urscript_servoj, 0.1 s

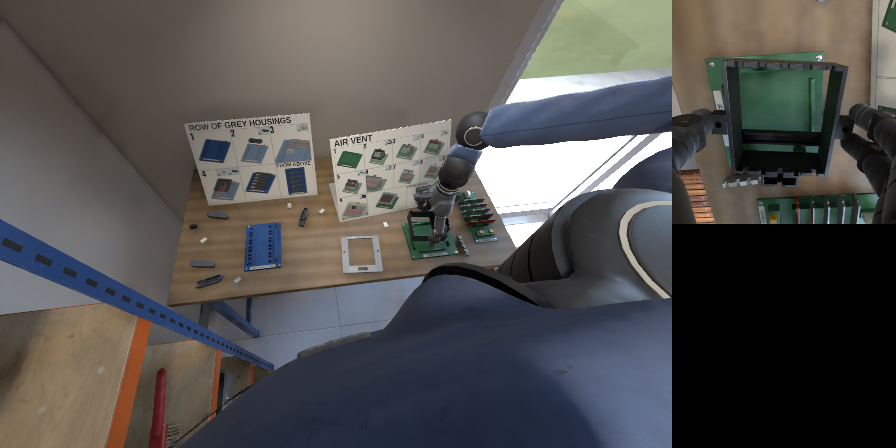R joints 87 87 -121 125 -60 -19 150, 416 -547 935, 1 0 -100, 89 -47 1, 122, tips 0 -76 177, 15 70 178, -15 68 178. Torso joints 918. Camera 116 -43 1720, 47 -24 -85, -47 -88 0
servoj([1.5214, 1.5168, -2.1178, 2.1739, -1.0556, -0.3352, 2.6247])
rq_move(50)
set_thumb([0.000, -0.076, 0.177])
set_index([0.015, 0.070, 0.178])
set_middle([-0.015, 0.068, 0.178])
set_torso([0.918])

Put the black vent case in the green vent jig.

servoj([1.5363, 1.5385, -2.0894, 2.2205, -1.1198, -0.3584, 2.6124])
rq_move(75)
set_thumb([0.000, -0.060, 0.179])
set_index([0.015, 0.057, 0.179])
set_middle([-0.015, 0.056, 0.179])
